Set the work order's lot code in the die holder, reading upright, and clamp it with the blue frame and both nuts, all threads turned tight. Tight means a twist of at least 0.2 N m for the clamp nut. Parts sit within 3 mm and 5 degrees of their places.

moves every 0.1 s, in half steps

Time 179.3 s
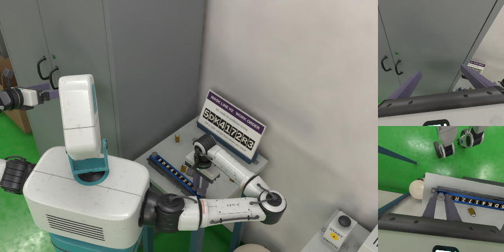C547 R526846485500600500425500567025e575784428 L399760530557537573582466453128e312793476

R500500500500610500500e499494502
R500500500500610500500
R500500500500608500500
R500500500500608500500
R500500500500610500500
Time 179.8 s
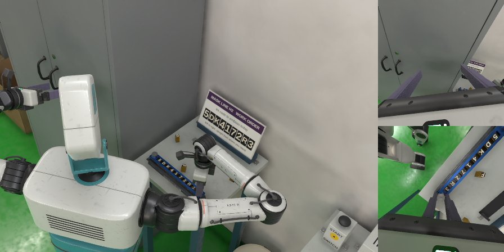C547 R526846485500600500520500598025e575783428 L399760530557537573582466453128e312793476

R500500500500610500500
R500500500500610500500
R500500500500610500500
R500500500500610500500e499496502
R500500500500610500500
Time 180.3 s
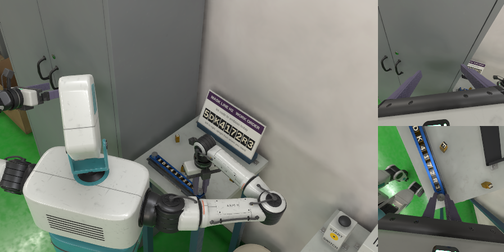C547 R526846485500600500598500521025e575784428 L399760530557537573582466453128e312793476

R500500500500610500500
R500500500500610500500
R500500500500608500500
R500500500500608500500
R500500500500610500500e499496502
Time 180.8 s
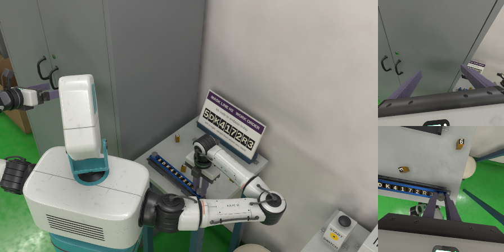C547 R526846485500600500568500426025e575784428 L399760530557537573582466453128e312793476

R500500500500610500500
R500500500500610500500
R500500500500610500500
R500500500500610500500
R500500500500602500510
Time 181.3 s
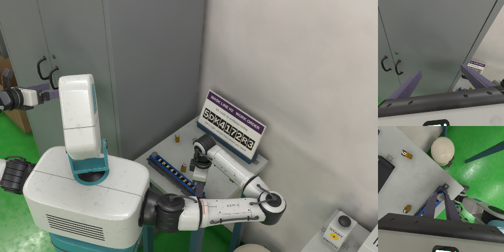C547 R526846485500600500480500402025e575785429 L399760530557537573582466453128e312793476

R500500500500562500507
R500500500500522500500
hold
R500500500500492500500
R500500500500452500500e503492497
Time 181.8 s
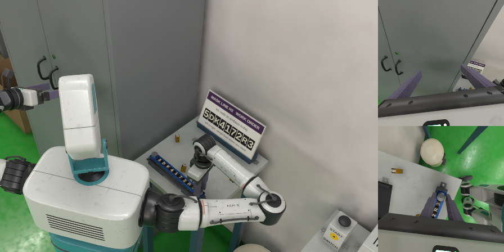C547 R526846485500600500446500416032e575785429 L399760530557537573582466453128e312793476

R500500500500412500500
R498500499500394500500
R498500499500390500500
R500500500500390500500
R500500500500390500500
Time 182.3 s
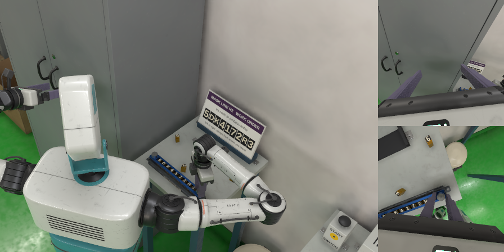C547 R526846485500600500538500407032e575784429 L399760530557537573582466453128e312792476

R500500500500392500500
R500500500500392500500e500494500
R500500500500390500500
R500500500500390500500
R500500500500390500500
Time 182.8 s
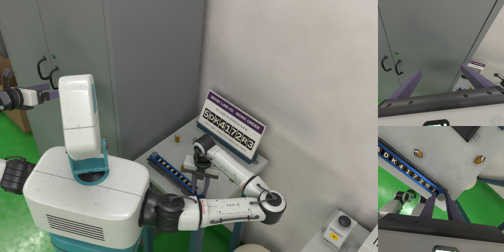C547 R526846485500600500599500486032e575784429 L399760530557537573582466453128e312793476

R500500500500390500500
R500500500500390500500
R500500500500392500500e500494500
R500500500500392500500
R500500500500390500500
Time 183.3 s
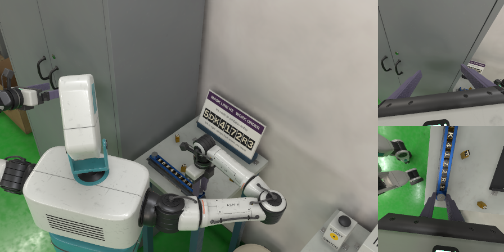C547 R526846485500600500562500579032e575783428 L399760530557537573582466453128e312793476

R500500500500390500500
R500500500500390500500
R500500500498390499500
R501500498498392499500
R500500500500392500500e500496500
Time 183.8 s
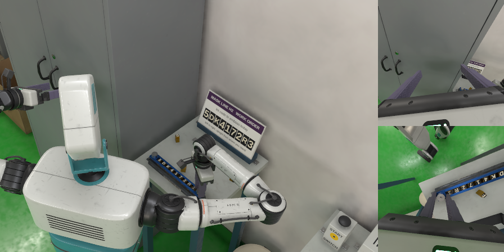C547 R526846485500600500472500596032e575784429 L399760530557537573582466453128e312793476

R500500500500390500500
R500500500500390500500
R500500500500390500500
R500500500500390500500
R500500500500390500500e499494502
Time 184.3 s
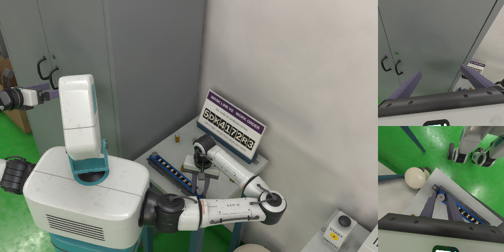C547 R526846485500600500403500524032e575784428 L399760530557537573582466453128e312793476

R500500500500392500500
R502500501500400500500
R500500500500436500500
R500500500
hold
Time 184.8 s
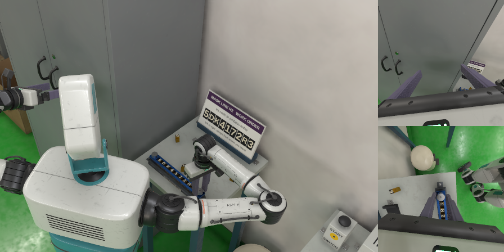C547 R526846485500600500415500447032e575783428 L399760530557537573582466453128e312793476

R500500500501500498468
hold
hold
hold
hold
